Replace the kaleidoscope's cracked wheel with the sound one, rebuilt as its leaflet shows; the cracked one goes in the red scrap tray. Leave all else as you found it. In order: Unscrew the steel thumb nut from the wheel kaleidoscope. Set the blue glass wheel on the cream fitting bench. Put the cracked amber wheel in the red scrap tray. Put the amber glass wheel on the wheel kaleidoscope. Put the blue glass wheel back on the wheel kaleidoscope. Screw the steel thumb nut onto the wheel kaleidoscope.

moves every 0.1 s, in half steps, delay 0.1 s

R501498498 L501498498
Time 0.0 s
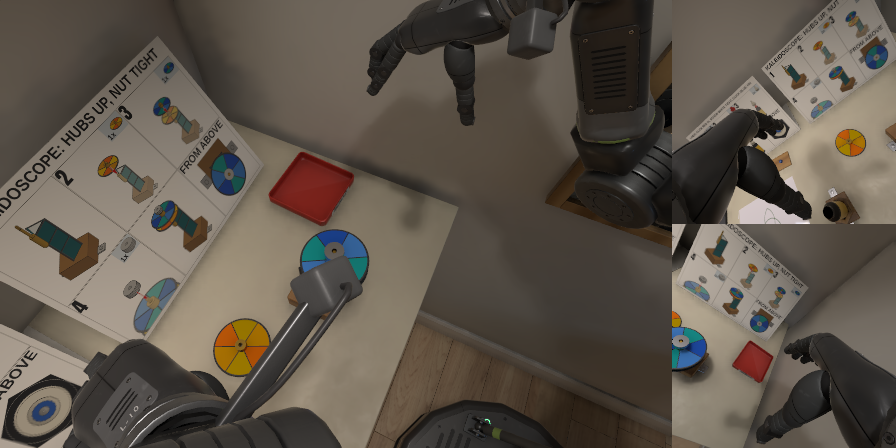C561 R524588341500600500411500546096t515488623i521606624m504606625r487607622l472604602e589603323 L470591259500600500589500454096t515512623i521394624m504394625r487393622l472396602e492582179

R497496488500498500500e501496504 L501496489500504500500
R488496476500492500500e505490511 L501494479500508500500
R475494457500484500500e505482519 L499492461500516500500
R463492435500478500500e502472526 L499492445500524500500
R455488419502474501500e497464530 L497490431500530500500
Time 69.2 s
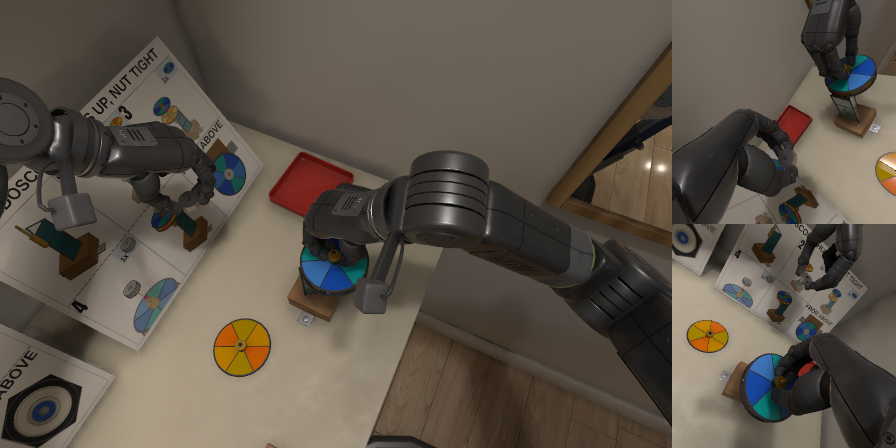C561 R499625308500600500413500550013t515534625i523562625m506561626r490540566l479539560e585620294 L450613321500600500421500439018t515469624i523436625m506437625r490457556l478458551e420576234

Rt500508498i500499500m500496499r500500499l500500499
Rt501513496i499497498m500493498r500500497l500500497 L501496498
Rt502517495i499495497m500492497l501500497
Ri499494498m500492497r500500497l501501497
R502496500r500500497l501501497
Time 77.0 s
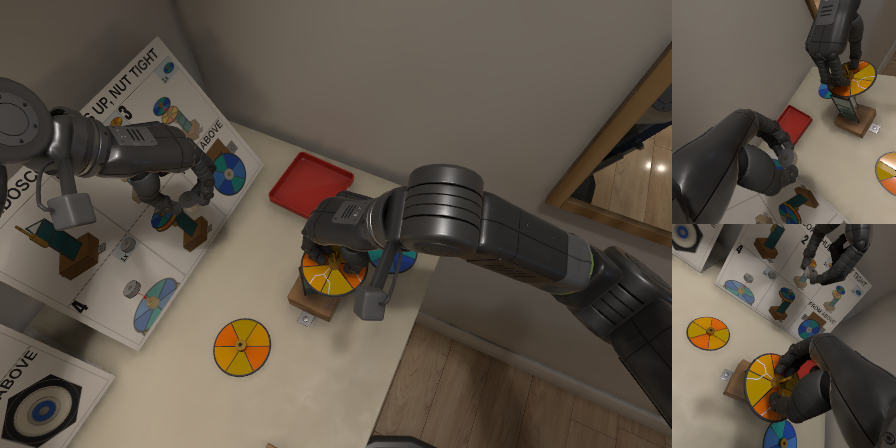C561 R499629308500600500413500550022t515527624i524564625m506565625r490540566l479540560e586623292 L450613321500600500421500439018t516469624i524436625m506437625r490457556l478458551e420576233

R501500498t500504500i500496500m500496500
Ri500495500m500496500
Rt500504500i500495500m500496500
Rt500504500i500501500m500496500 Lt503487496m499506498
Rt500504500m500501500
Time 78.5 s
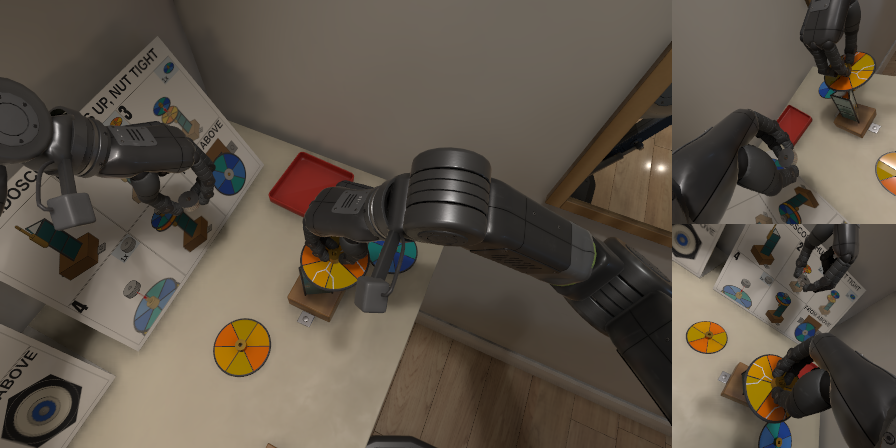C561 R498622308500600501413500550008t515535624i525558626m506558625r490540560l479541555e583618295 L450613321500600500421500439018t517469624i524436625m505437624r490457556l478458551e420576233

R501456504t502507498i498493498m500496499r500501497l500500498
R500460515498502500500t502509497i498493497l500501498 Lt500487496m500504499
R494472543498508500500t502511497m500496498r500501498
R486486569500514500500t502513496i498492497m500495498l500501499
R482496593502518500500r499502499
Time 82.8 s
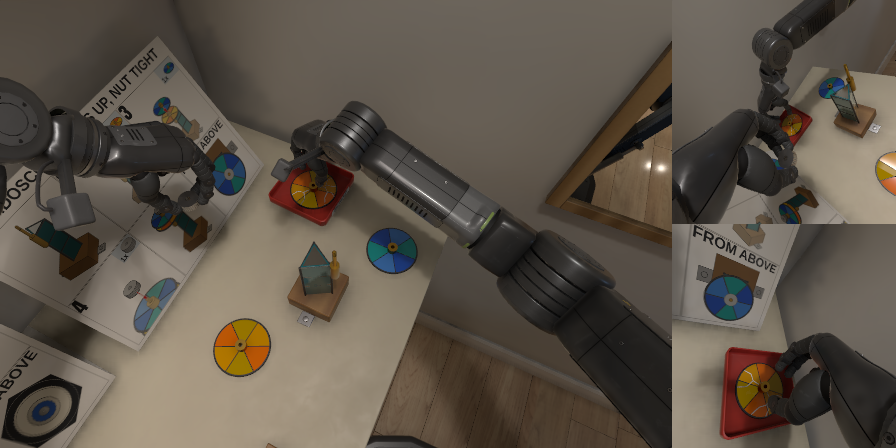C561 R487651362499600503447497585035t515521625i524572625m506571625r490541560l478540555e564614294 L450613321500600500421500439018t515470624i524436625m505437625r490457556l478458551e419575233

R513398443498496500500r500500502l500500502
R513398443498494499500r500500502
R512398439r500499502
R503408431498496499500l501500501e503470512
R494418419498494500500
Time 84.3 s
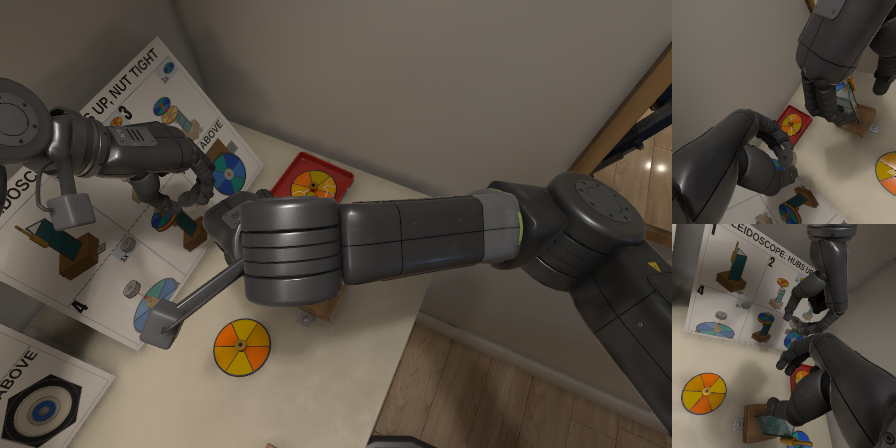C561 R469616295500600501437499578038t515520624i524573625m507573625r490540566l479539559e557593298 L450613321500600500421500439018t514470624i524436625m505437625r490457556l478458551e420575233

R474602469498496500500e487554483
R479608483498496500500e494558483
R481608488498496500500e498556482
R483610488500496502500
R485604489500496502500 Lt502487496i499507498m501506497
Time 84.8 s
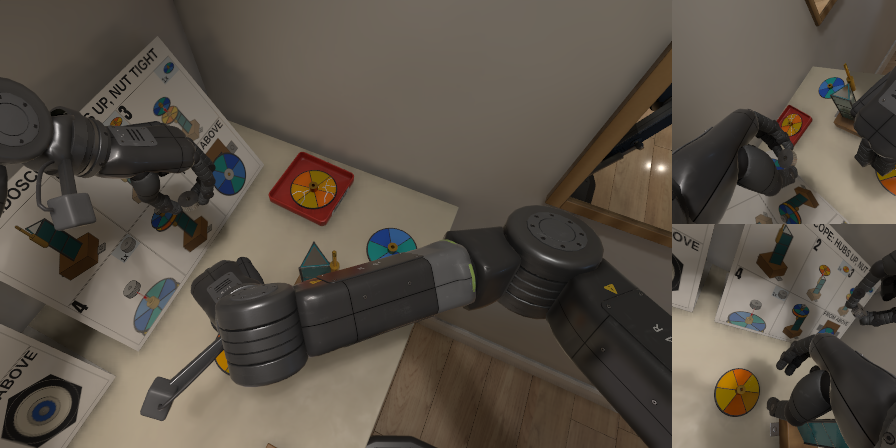C561 R462643289500600500434500575038t515520624i524573625m507573625r490540566l479539559e554607293 L450613321500600500421500439018t514470624i524436625m505437625r490457556l478458551e420575234

R489594490
R495568495500498500500
R499544496
R502520500
hold
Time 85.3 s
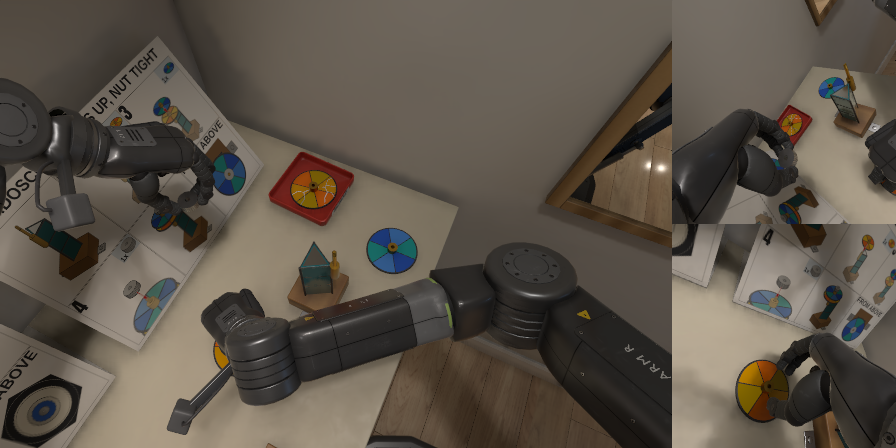C561 R460662288501600500432500574038t515520624i524573625m507573625r490540566l479539559e554616289 L450613321500600500421500439018t515470624i524436625m507437625r490457556l478458551e420575234

R502498500
hold
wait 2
R502510500t500505500i500496500m500495500e500500500
R502522500e501506498
R504528499t500505500i500496500m500495500e503512495
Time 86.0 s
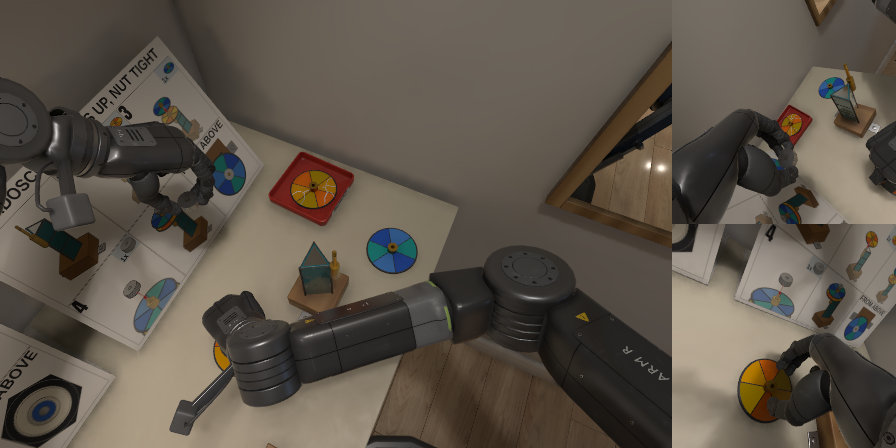C561 R460665288500600500432500574034t515523625i524571625m507571625r490540566l479539559e554616289 L450613321500600500421500439018t515470624i524436625m507437625r490457556l478458551e420575234

R503526497500502502500t500505500i500496500m500495500e500512494
R502514500t500504500i500496500m500495500e501506496
Rt500504500i500496500m500495500
R502500500t500505500i500496500m500495500
R502500500500498500500i500496500m500495500
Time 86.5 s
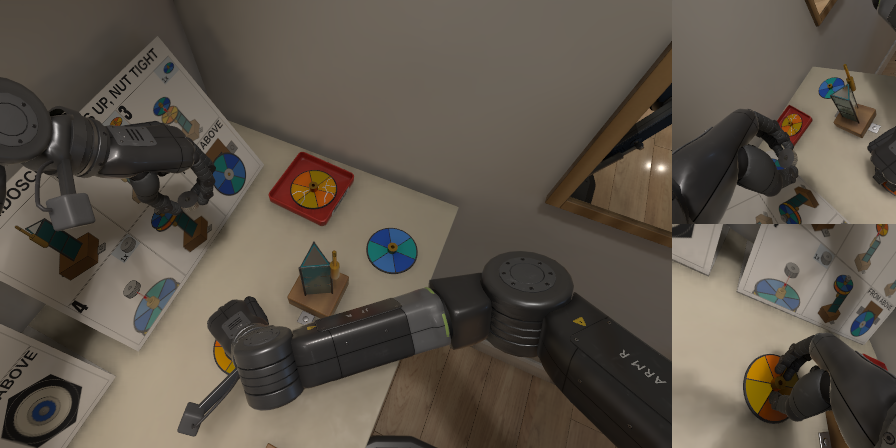C561 R460669288500600500433500574021t515528625i524566625m507564625r490540566l479539559e554618288 L450613321500600500421500439018t515470624i524436625m507437625r490457556l478458551e420575233

Rt500505500i500496500m500495500
Rt500505500i500495500m500499500
R504500499t500506500i500495500m500501500
Rt500502499i499500500m500498499
Rt500507497i499498499m499494498r500500499l500500499
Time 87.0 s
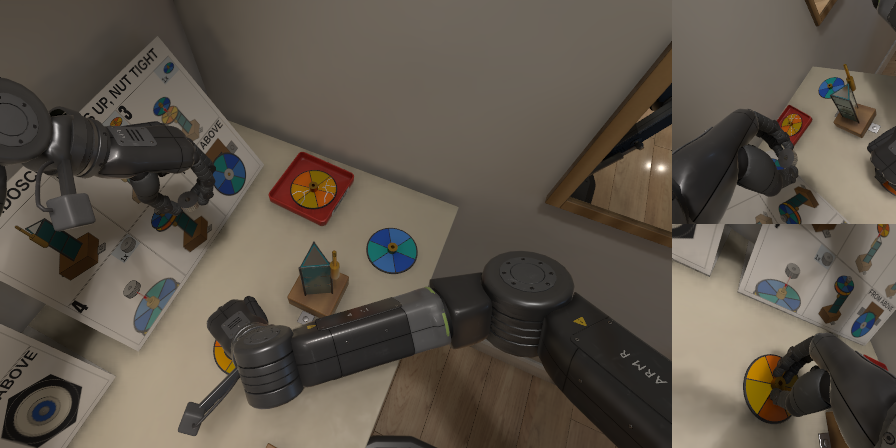C561 R460669288500600500432500574012t515533625i524560626m507561626r490540566l479539559e554618288 L450613321500600500421500439018t515470624i524436625m507437625r490457556l478458551e420575234

Rt501512496i499495498m499492497r500500497l500500497
R502496500t501514496i499493498m499492497
R502484500500498500500t501514496r500500497l501500497
R502466500r500500497l501501498
R504440499500494500500i499493497l501501498
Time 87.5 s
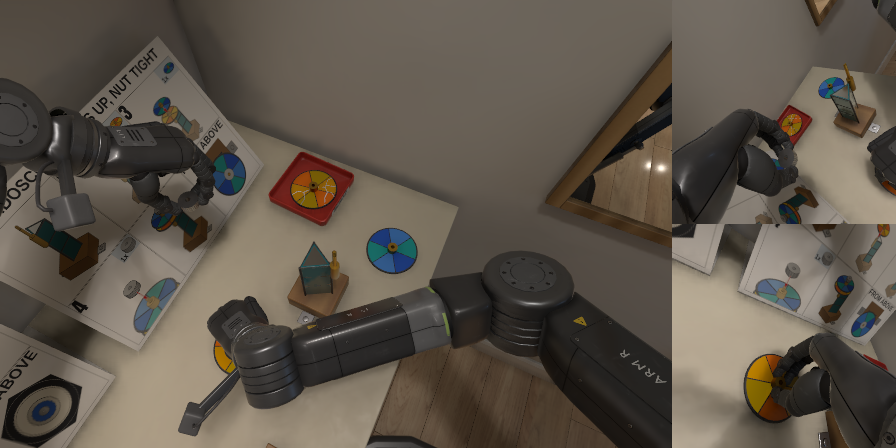C561 R460667288500600500432500573009t515535624i524560625m506558625r490540562l479540556e555616289 L450613321500600500421500439018t515470624i524436625m507437625r490457556l478458551e420575234

R506420500500492500500r500500497l500500498
R512406505500492500500e508454525
R518398508500490500500r500501497l500500498e511446528
R521394509500490500500e515444527
R520394507500490500500
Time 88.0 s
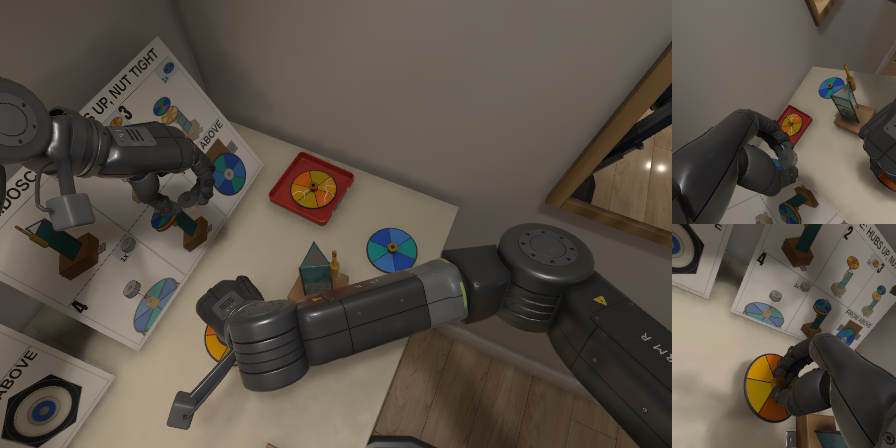C561 R462646289500600500427500568008t515535624i524559625m506558625r490541558l479540553e557605295 L450613321500600500421500439018t515470624i524436625m507437625r490457556l478458551e420575234

R521392509500490500500r500501498l500501499
R525394510500488500500
R534402514500488500500
R545412522500488500500r499502499l500501499
R566434533500488500500e561466522
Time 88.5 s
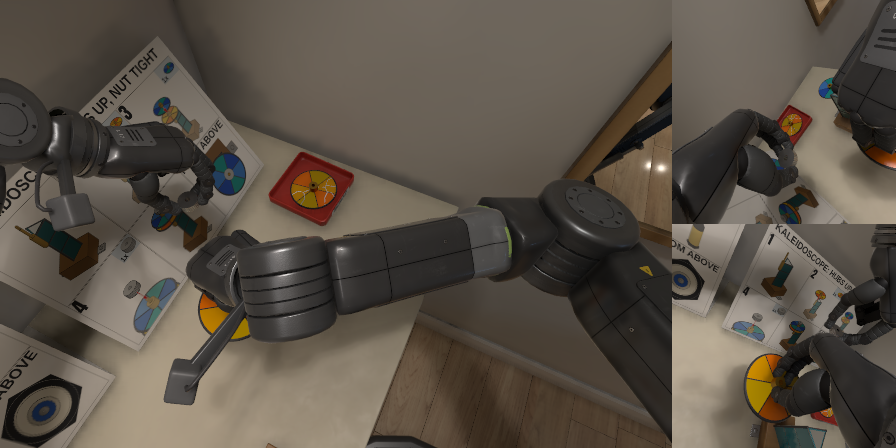C561 R469619292500600500420499560008t515535624i524559625m506558625r490542556l478541551e563593300 L450613321500600500421500439018t515470624i524436625m507437625r490457556l478458551e420575233

R584462541500488500500
R596484546498490500500 Lt502486496i499506499m499505498
R597494548498490500500
R587502542500490498500
R571508536500492498500
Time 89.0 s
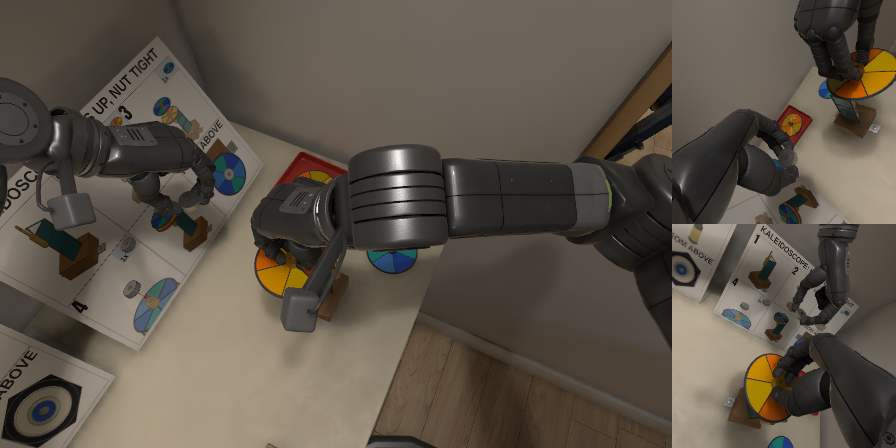C561 R491613304499600500415499552008t515535624i524559625m506558625r489543556l478542551e587593303 L450613321500600500421500439018t516469624i524436625m506437625r490457556l478458551e420575233

R545516522500494500500
R520522507
R506516500
hold
Lt500487496i499508497
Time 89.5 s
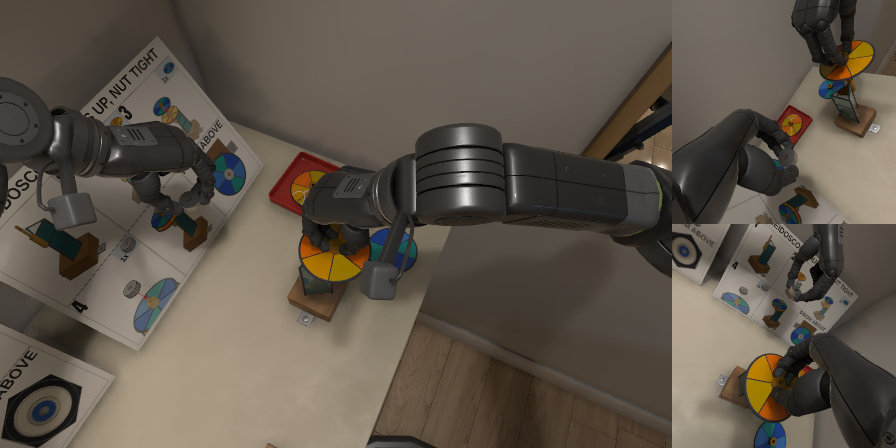C561 R499617308499600500413499549008t515535624i524559625m506558625r489543556l478542551e594596302 L450613321500600500421500439018t516469624i524436625m506437625r490457556l478458551e420575233

hold
hold
R500498498501500498500t500513495i498493498
R500500498501500496500
R500504498501500496500
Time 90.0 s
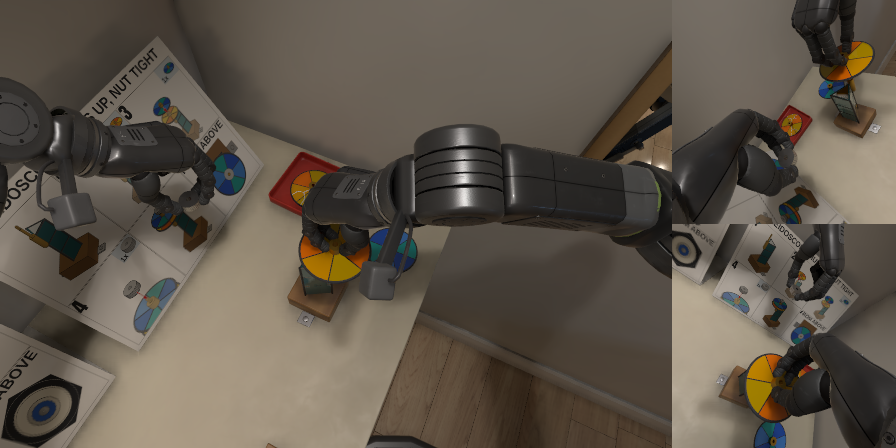C561 R499617308501600500413500549008t515535624i524559625m506558625r489543556l478542551e594595302 L450613321500600500421500439018t516469624i524436625m506437625r490457556l478458551e420575233

R500508498
R501510498
R501508498
R501508498
R501510498
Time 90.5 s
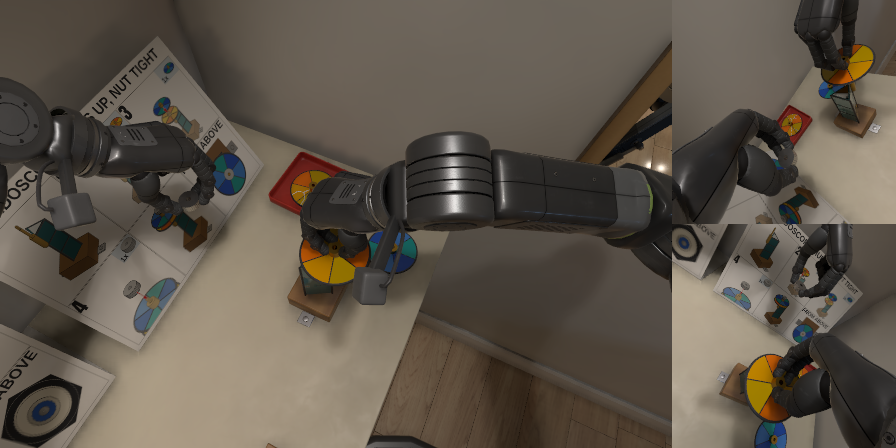C561 R499619308502600500413502549008t515535624i524559625m506558625r489543556l478542551e593596302 L450613321500600500421500439018t516469624i524436625m506437625r490457556l478458551e420575233

R501510498
R502510500
R502508500
R502510500
R501508498
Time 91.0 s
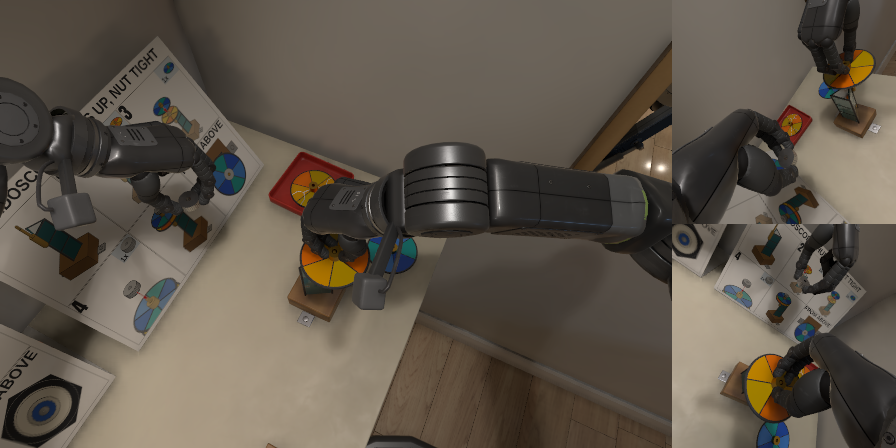C561 R498623308502600500413502549008t515535624i524559625m506558625r489543556l478542551e594598302 L450613321500600500421500439018t516469624i524436625m506437625r490457556l478458551e420575233

R501510498
R501508498
R502508500
R502508500
R501510498
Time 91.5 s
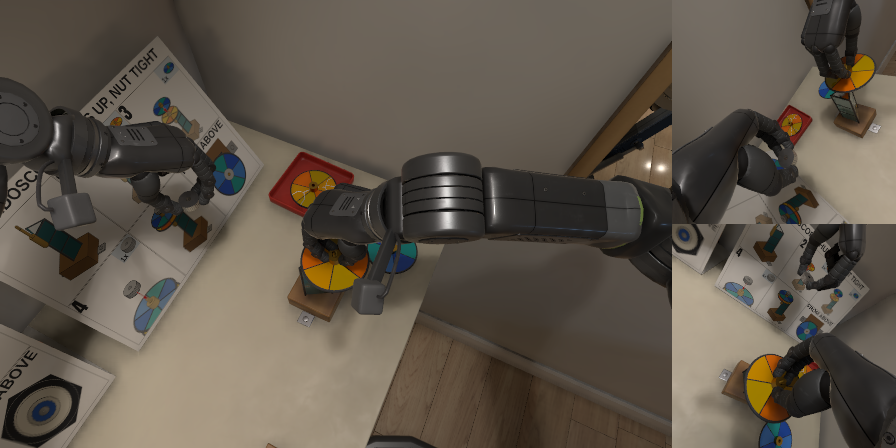C561 R498626308502600501413502549008t515535624i524559625m506558625r489543556l478542551e594600301 L450613321500600500421500439018t516469624i524436625m506437625r490457556l478458551e420575233

R501510498
R501508498
R502508500e502500500
R501508498e502500500
Re502500500
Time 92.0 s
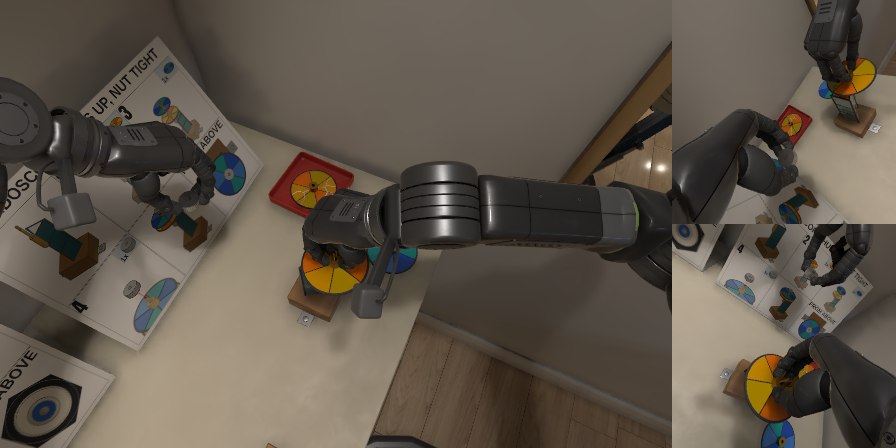C561 R499629308502600501413502549008t515535624i524559625m506558625r489543556l478542551e595601301 L450613321500600500421500439018t516469624i524436625m506437625r490457556l478458551e420575233

R501500498
hold
hold
Rt500506499i499496499m500497499
R502498500500498500500t500499500i500499500m500499500
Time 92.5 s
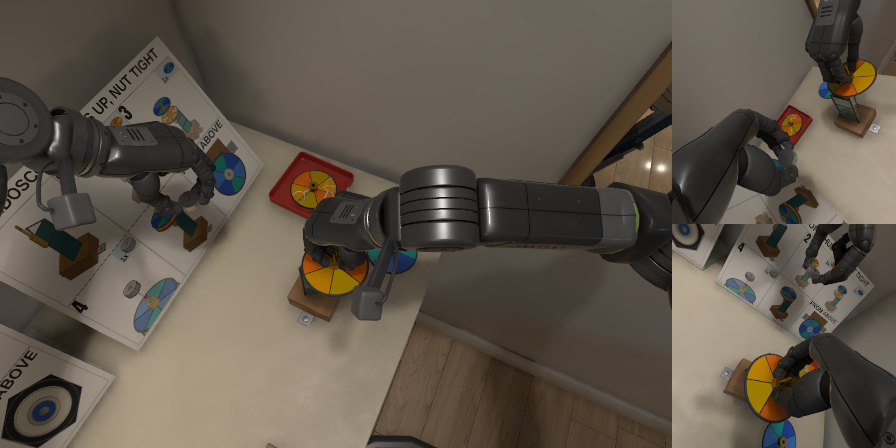C561 R498629308502600501413501549008t515535624i524559625m506558625r489543556l478542551e595601301 L450613321500600500421500439018t516469624i524436625m506437625r490457556l478458551e420575233

Ri500501500m500501500
R501494498500498500500t500499500i500502500m500502500
R501480498t500499500i500503500m500503500
R501462498t500498500i500503500m500503500
R500438498t500492500i500508500m500510500r500498504l500498503
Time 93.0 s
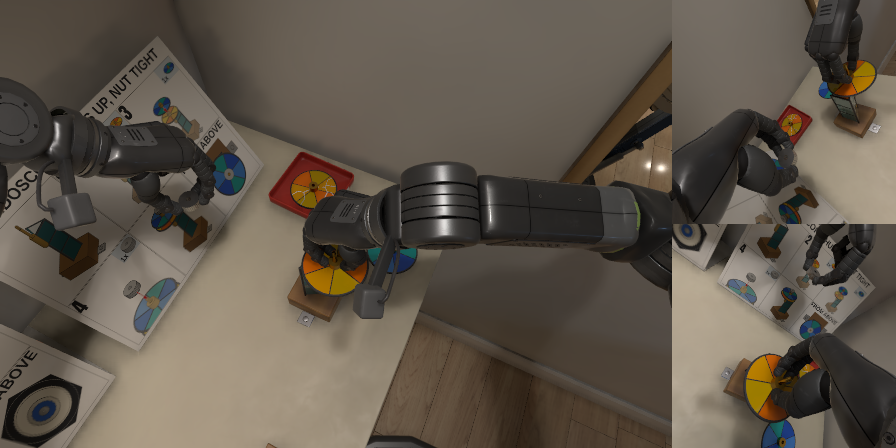C561 R499627308502600501412502548014t515532624i524562625m506561625r489543556l478542551e595599301 L450613321500600500421500439018t516469624i524436625m506437625r490457556l478458551e420575233

R504428501t500489500i500511500m500512500r500499503l500499503
R523436519500496500500t500490500r500498507l501498506
R545458540500490500500i500504500m501505500r500500504l501499503 Lt499487496
R567476562500486502500r500500504
R578492571500486502500r500500502l500500502
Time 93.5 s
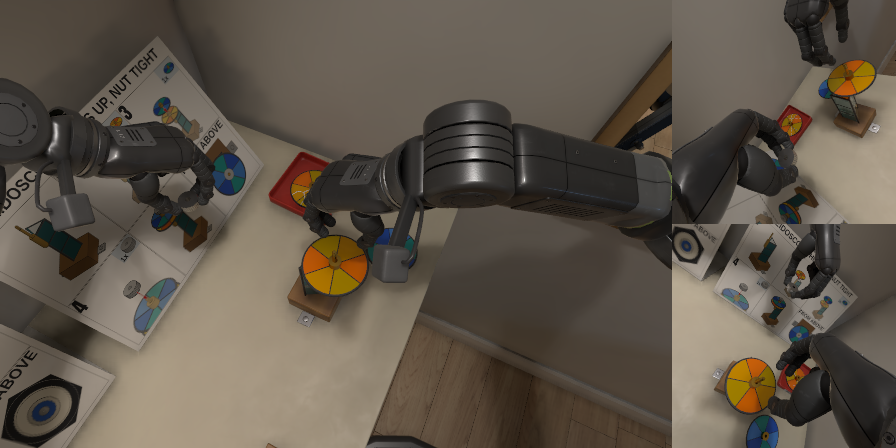C561 R504613313502600501410501544037t514521624i524573625m506573625r490541562l478540556e601593302 L450613321500600500421500439018t515469624i524436625m506437625r490457556l478458551e420575233

R582508574498484500500r500500502
R577522569498482500500r500500502
R556552552500480502500l501500502e547520480
R537584534500480500500r500499501e532530482
R518602516500482500500
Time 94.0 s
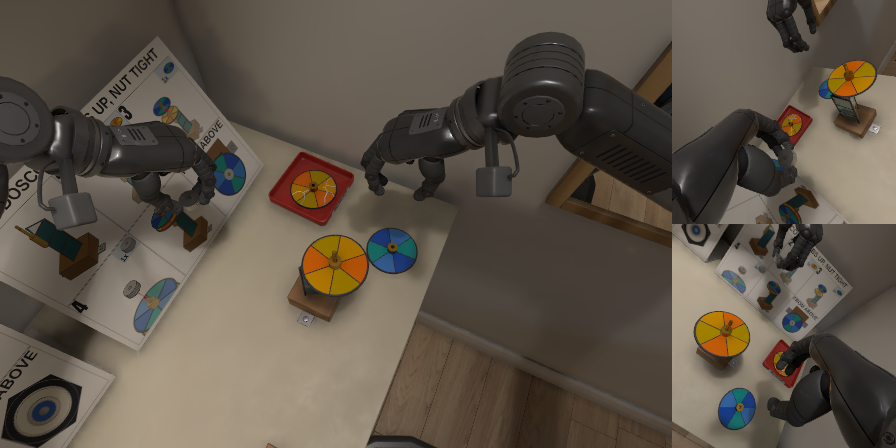C561 R521618329500600500405500531038t514520624i524573625m507574625r490541565l478540558e613596298 L450613321500600500421500439018t514469624i524436625m506437625r490457556l478458551e420575233

R510608506500484500500r500499501 Lt502487496
R504608501500484500500
R504608501500484502500
R504604501500486502500
R502594501502490500500
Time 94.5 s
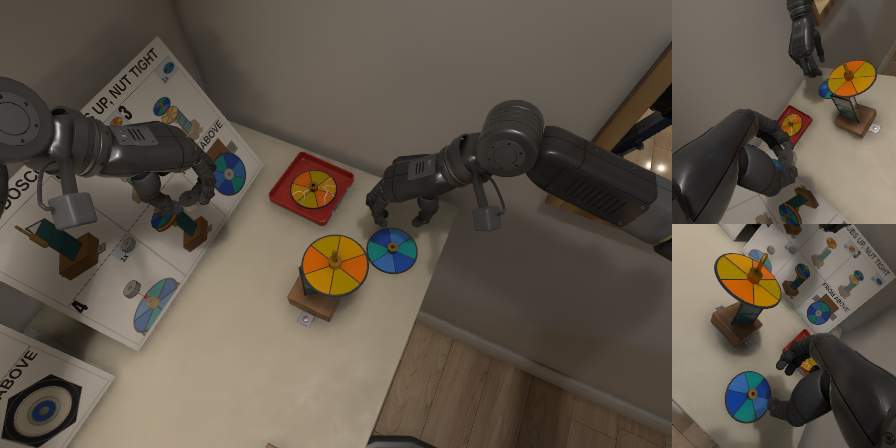C561 R524646332500600500401500516038t514520624i524573625m507574625r490540566l479540560e615607293 L450613321500600500421500439018t515469624i524436625m506437625r490457556l478458551e420575233

R500570498502494500500
R500542498
R501518498
hold
hold
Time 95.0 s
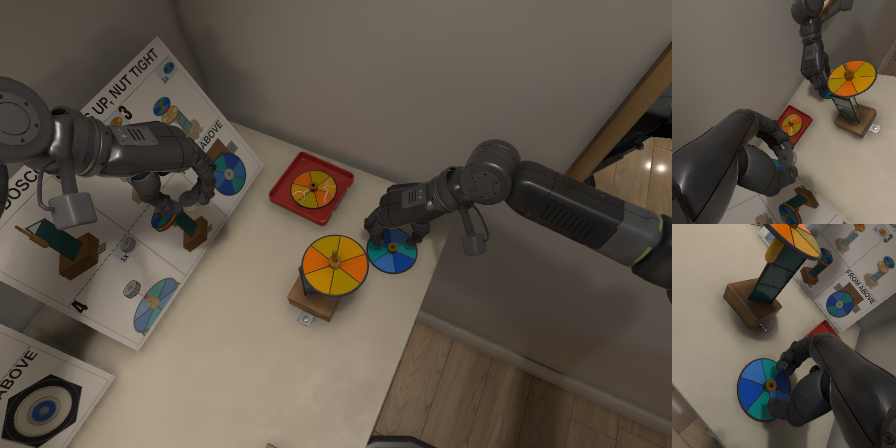C561 R525663333500600500401500511038t514520624i524573625m507574625r490540566l479540560e614614291 L450613321500600500421500439018t515469624i524436625m506437625r490457556l478458551e420575233

hold
hold
hold
R500496498
R498496499
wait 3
